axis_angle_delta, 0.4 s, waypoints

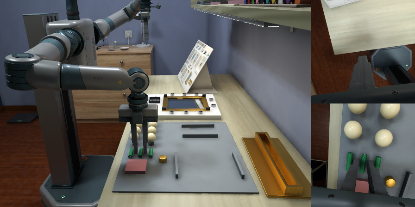R 448 -603 27, 0 0 -100, 100 0 0, 22. L 403 338 302, 0 0 -100, 0 -100 0, 0. Base. Camera 557 -1406 512, -6 93 -36, 100 5 -3

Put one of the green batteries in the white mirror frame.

right position: 0.0 -0.1 -0.4; rotation: -0.53 -0.85 0.01 0.5; gripper: 0.0
left position: 0.0 0.0 0.0; gripper: 0.0
base: 0.0 0.0 0.0
